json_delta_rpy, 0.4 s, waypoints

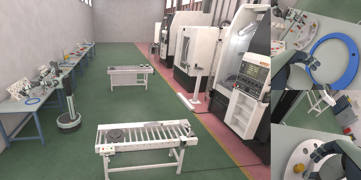R 457 -146 925, 0 0 -100, -57 82 0, 28, tips 13 19 104, 20 60 105, 5 60 105, -8 34 53. L 503 407 967, -1 -1 -100, 0 100 -1, 41, tips 13 -12 104, 20 -66 105, 5 -67 105, -8 -34 56. Base. Camera -1120 3157 2307, -12 -91 -41, -99 12 1

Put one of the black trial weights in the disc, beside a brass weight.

{"right": {"position": {"x": -2.0, "y": -63.0, "z": 30.3}, "rotation": {"roll": -0.1, "pitch": -0.1, "yaw": -28.5}, "thumb": {"thumb_x": 0.1, "thumb_y": -0.6, "thumb_z": 0.0}, "index": {"index_x": 0.0, "index_y": -0.4, "index_z": 0.0}, "middle": {"middle_x": 0.1, "middle_y": -0.2, "middle_z": 0.0}, "ring": {"ring_x": 0.0, "ring_y": -0.1, "ring_z": 1.4}}, "left": {"position": {"x": -0.3, "y": -1.1, "z": 1.0}, "rotation": {"roll": 0.1, "pitch": 0.0, "yaw": 0.0}, "grip": 0.52, "thumb": {"thumb_x": 0.1, "thumb_y": 0.5, "thumb_z": -0.2}, "index": {"index_x": 0.0, "index_y": -0.1, "index_z": 0.0}, "middle": {"middle_x": 0.0, "middle_y": 0.1, "middle_z": 0.0}, "ring": {"ring_x": 0.0, "ring_y": -0.3, "ring_z": -0.3}}, "base": {"forward": -0.1, "left": -0.1, "turn_left": 0.0}}
